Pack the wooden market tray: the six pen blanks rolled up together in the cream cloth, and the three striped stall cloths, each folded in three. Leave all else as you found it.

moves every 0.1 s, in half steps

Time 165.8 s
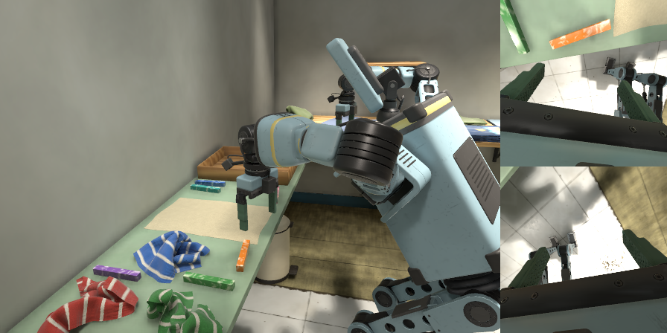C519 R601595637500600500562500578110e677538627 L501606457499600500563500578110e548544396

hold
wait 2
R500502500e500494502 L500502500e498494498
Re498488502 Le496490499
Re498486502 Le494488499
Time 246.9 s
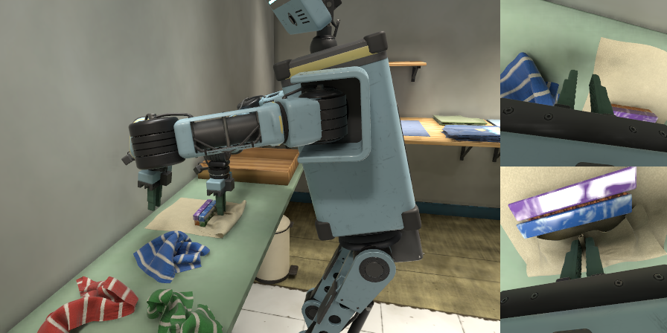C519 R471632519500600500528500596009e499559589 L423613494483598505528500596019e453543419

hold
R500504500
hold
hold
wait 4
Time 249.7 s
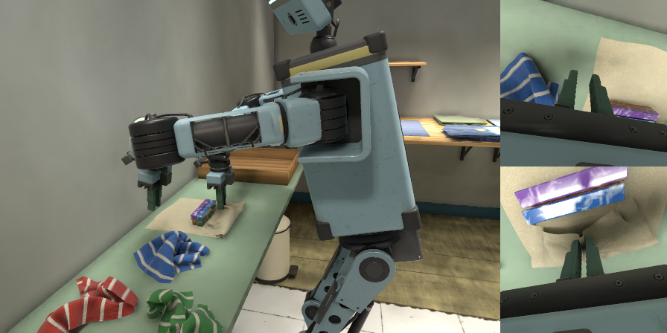C519 R471626519500600500528500596009e499557590 L422613494483598505528500596019e453543419

R500490500
R500494500
hold
hold
hold
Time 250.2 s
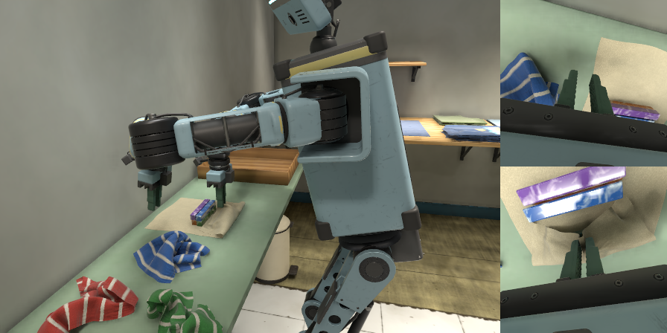C519 R471625519500600500528500596009e499556590 L422613494483598505528500596019e453543419

hold
R508494498500500502500
R517488494501500506500
R525482493504500507500
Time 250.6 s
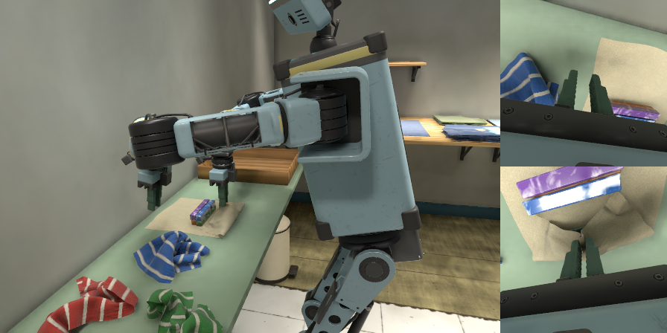C519 R474623519497600500528500596009e499556590 L422613494483598505528500596019e453543419

R531480491504500509500
R533484491502500512500
R537490490502500512500
R539496490504500511500e494496491
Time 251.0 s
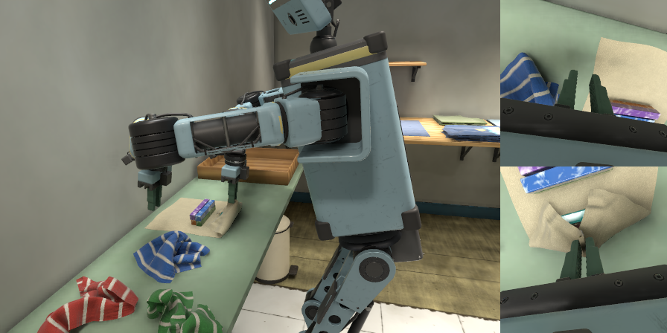C519 R481620516488599503528500596009e498555590 L423613494483598505528500596019e453543419

R539500490505500513500e493498487
R537504490503500514500e495506487
R537508490503500514500
R535516491504500511500
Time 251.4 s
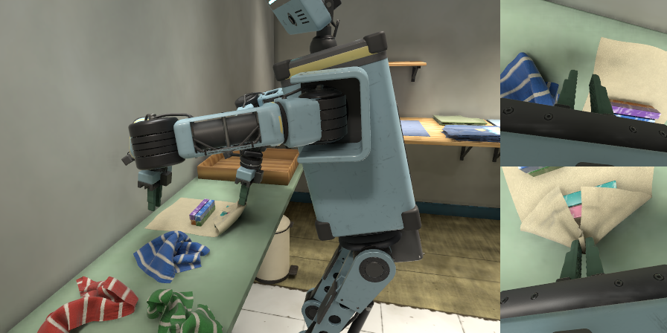C519 R490621514478597506528500596009e497556587 L423613494483598505528500596019e452543419

R532520489504500511500
R533524491502500512500
R531524491502500512500
R525518493502500510500
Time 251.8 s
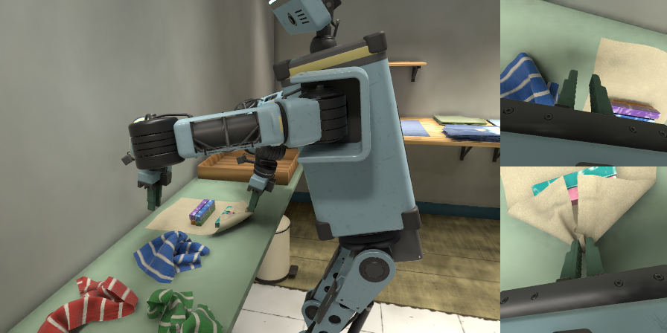C519 R496627512469595508528500596009e497561582 L422613494483598505528500596019e452543419

R515512495501500506500
R508506498
R504502499
hold
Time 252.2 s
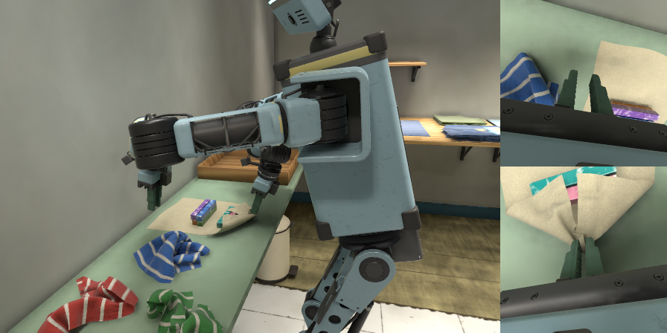C519 R498628512468594509528501596009e497563580 L422613494483598505528500596019e453543419

hold
hold
hold
hold
R500500500500500502500
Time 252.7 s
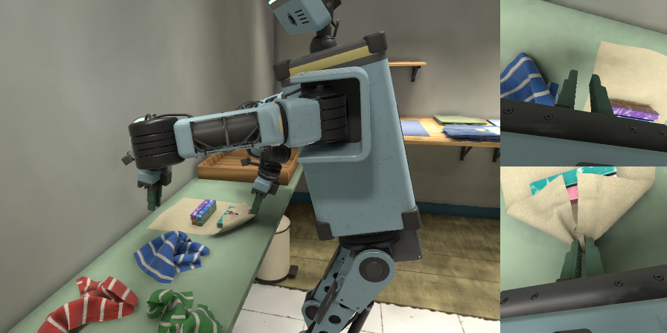C519 R498628512468594509528500596009e497563580 L422613494483598505528500596019e453543419

hold
hold
hold
hold
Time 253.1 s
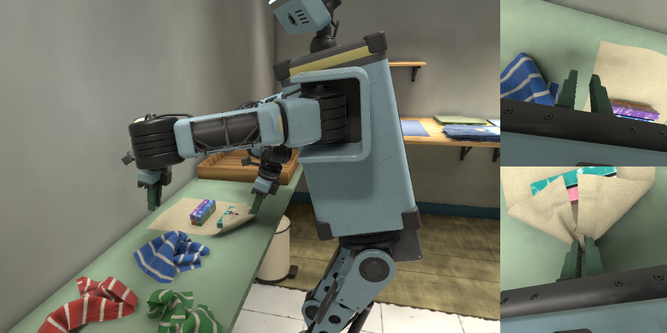C519 R498628512467594509528501596009e497563580 L422613494483598505528500596019e453543419

R500498500500500498500
R494494501499500496500
R487490505498500492500e499482513
R479484507497500486500e500474520
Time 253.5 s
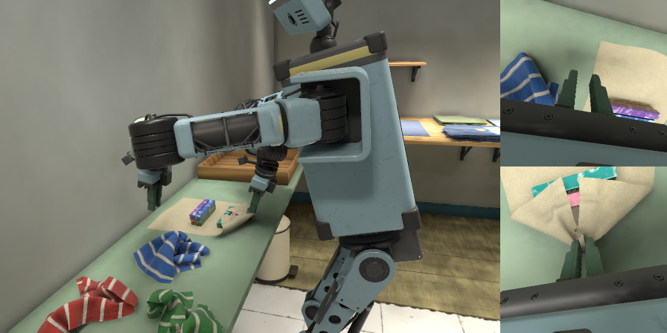C519 R496626512471595508528500596009e497562581 L423613494483598505528500596019e453543419

R473482508497500484500e503476526
R471484508495500485500e503478526
R469486509495500485500
R467490509497500484500
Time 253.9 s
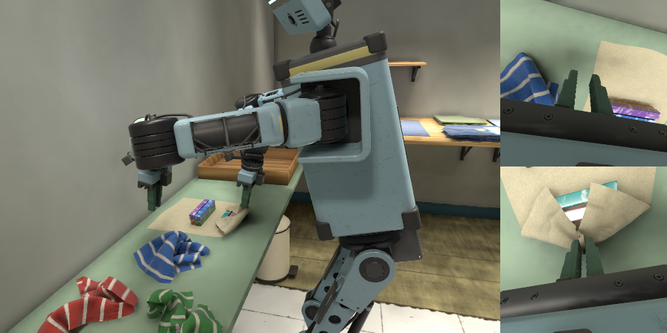C519 R489623514483598505528500596009e497557587 L423613494483598505528500596019e452543419

R465494509497500486500
R465500509495500487500
R465502509495500487500
R465504509498500488500
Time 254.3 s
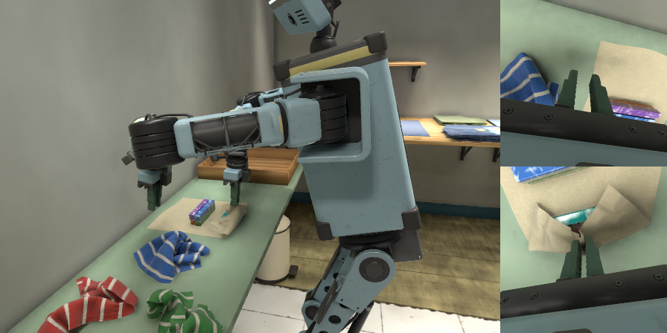C519 R482623516493600502528500596009e498555590 L422613494483598505528500596019e452543419

R465508509498500492500
R465512509496500493500
R467512509496500493500
R475510507
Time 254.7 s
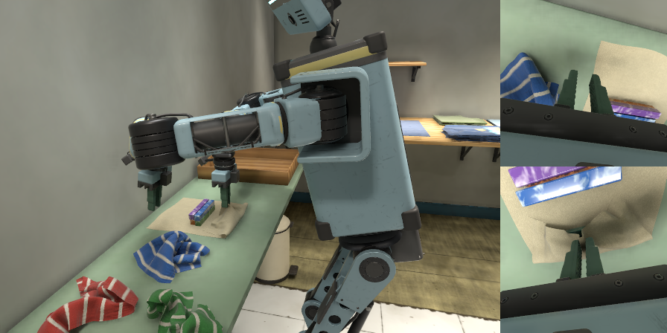C519 R474625519499600500528501596009e499556590 L422613494483598505528500596019e452543419

R482508504500500498500
R490504502
hold
hold
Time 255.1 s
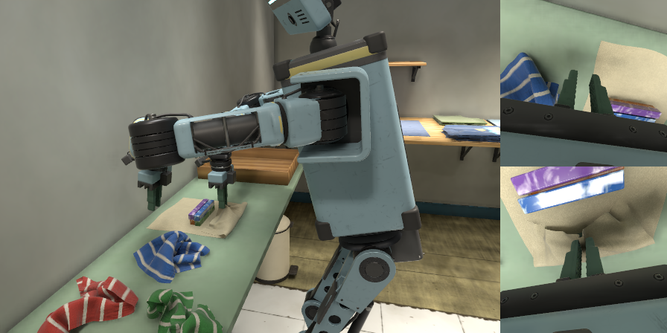C519 R473626519500600500528500596009e499556590 L422613494483598505528500596019e452543419

R500498502501500504500 L510502516499500496540
R498496500504500507500 L520506535498500490540
R498494500505500513500e496486499 L529508551495500487540
R498492500504500518500 L534510562495500485528
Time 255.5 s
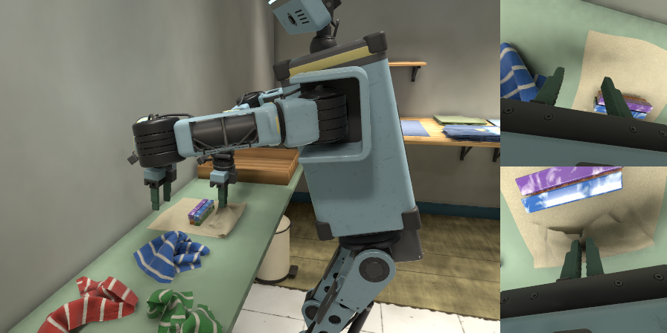C519 R472625519492600502528500596009e498555590 L427614503491600503528500596063e452545426

R498492502504500518500 L539510567494500483500
R498494502506500517500 L539512567494500481500
R496490501506500519500 L539516567496500482500
R496490501506500519500 L538522563497500484500e513514573
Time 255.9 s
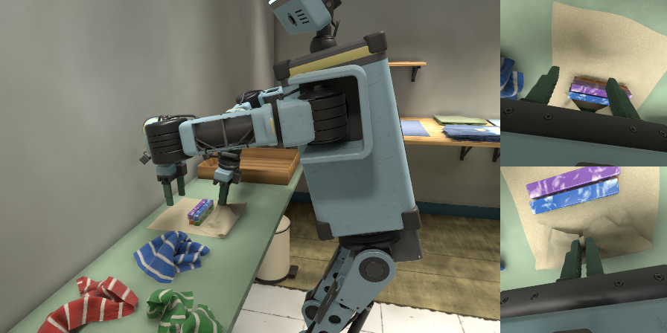C519 R471623519478597506528500596009e498553590 L436617518505600499528499596070e453549443

R498492500506500517500 L539530559495500485500
R498492500504500518500 L535538550495500487500
R498492500504500518500 L525554531498500488500
R496490501506502517500 L512562516498500492500
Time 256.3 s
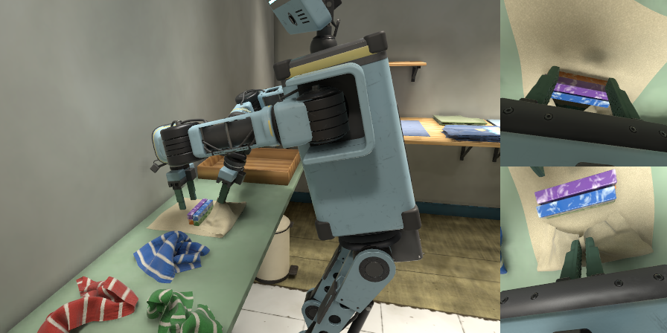C519 R471621520465593510528500596009e497553589 L442627527515599496527500596070e458554457

R498492498505500513500 L505556505499500496500
R498496500502500510500 L502538500500500498500
R500498500 L500520500
R500500500500500502500
